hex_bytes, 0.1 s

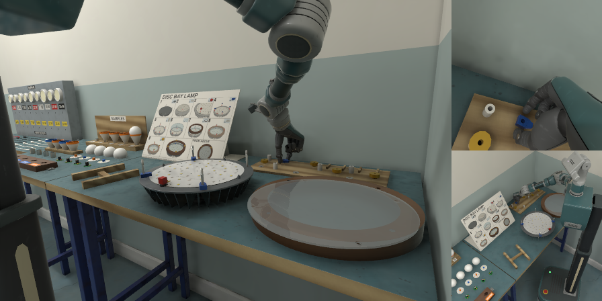R 194 226 895, -8 99 8, 76 1 64, 15, tips 15 25 125, 15 67 125, 6 44 74, -10 40 66, -21 39 60. Base. Camera 249, -1 21 98, 100 5 0

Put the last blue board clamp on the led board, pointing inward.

8048057F3800800800ED58018137FA8017F27FF800800800800800800800800800800800800
